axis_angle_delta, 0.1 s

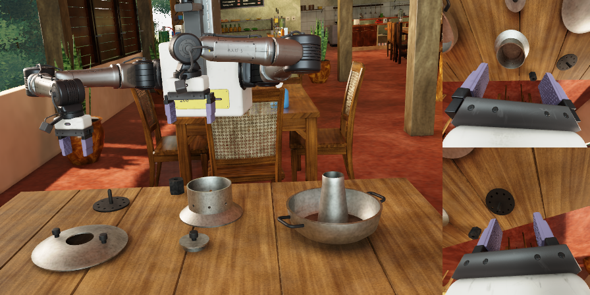R 513 -250 185, 0 -1 -100, 1 -100 1, 59. L 565 135 293, 0 0 -100, 0 -100 0, 94. Base. Camera 1611 530 526, -92 -28 -27, -27 96 -7

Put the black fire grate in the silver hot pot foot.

right position: -1.3 2.4 -4.1; rotation: 0.87 -0.13 0.48 0.6; gripper: 3.6
left position: 0.0 0.0 0.0
